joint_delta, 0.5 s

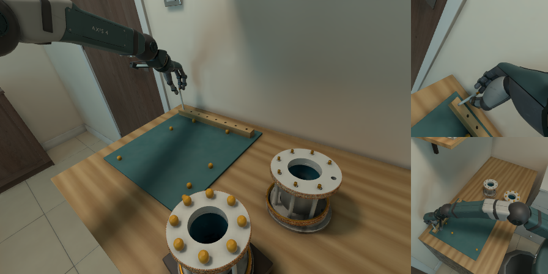R joints -25 61 54 20 0, 770 355 126, 12 6 -99, 89 43 14, 21, tips 15 29 124, 21 66 125, 4 63 125. Torso joints 619. Base. Camera 403 -362 425, 44 70 -57, 79 -61 -13

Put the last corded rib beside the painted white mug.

R500502500498500486t500507500i500494500m500490500 B500500500
